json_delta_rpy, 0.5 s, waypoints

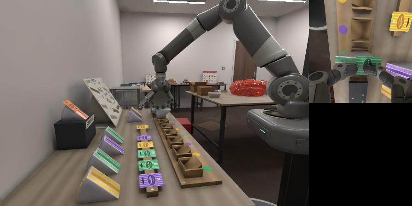R 585 -198 867, 1 1 -100, 95 31 2, 12, tips 0 -19 158, 30 121 160, 0 17 161, -30 122 159. Base. Camera 453 682 1071, 18 -96 -19, -98 -18 -1

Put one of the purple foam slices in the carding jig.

{"arm": {"position": {"x": 0.1, "y": 0.0, "z": 23.9}, "grip": 0.09, "thumb": {"thumb_x": 0.0, "thumb_y": -0.4, "thumb_z": 0.2}, "index": {"index_x": 0.0, "index_y": 3.2, "index_z": -2.9}, "middle": {"middle_x": 0.0, "middle_y": 0.4, "middle_z": 0.0}, "ring": {"ring_x": 0.0, "ring_y": 2.3, "ring_z": -2.4}}}
